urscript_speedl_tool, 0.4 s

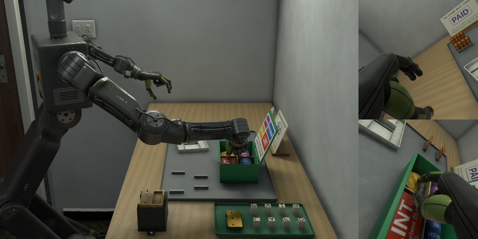R 189 729 1478, 1 99 13, 10 -13 99, 0, tips 33 78 94, 29 110 121, 5 40 64, -10 37 59, -22 38 54. L -92 602 1933, 42 91 2, -91 42 -5, 58, tips 15 -10 124, 24 -83 125, 6 -83 125, -10 -40 66, -21 -39 60. Base. Camera 778, -1 35 94, 100 2 0

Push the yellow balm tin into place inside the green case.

speedl(in_tool([-0.001, 0.000, 0.006, 0.00, 0.00, 0.00]), a=5) # right
rq_move(255) # right
set_thumb([0.000, 0.000, 0.000]) # right
set_index([0.000, 0.000, 0.000]) # right
set_middle([0.000, 0.000, 0.000]) # right
set_ring([0.000, 0.000, 0.000]) # right
set_little([0.000, 0.000, 0.000]) # right
speedl(in_tool([0.000, 0.000, 0.000, 0.00, 0.00, 0.00]), a=5) # left
rq_move(100) # left
set_thumb([0.000, 0.000, 0.000]) # left
set_index([0.000, 0.000, 0.000]) # left
set_middle([0.000, 0.000, 0.000]) # left
set_ring([0.000, 0.000, 0.000]) # left
set_little([0.000, 0.000, 0.000]) # left
set_base([0.000, 0.000, 0.000])
